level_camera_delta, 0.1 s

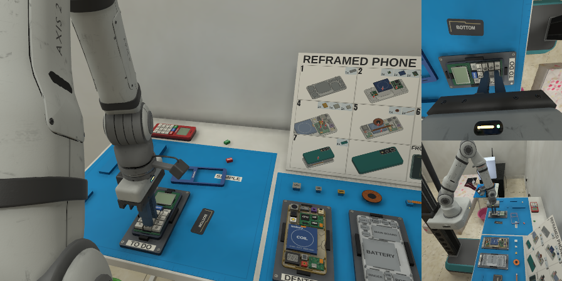R -154 481 465, 0 100 -1, -26 -1 -97, 11. Camera 518, -3 54 84, 100 6 0

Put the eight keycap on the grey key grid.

R500500500500500500515
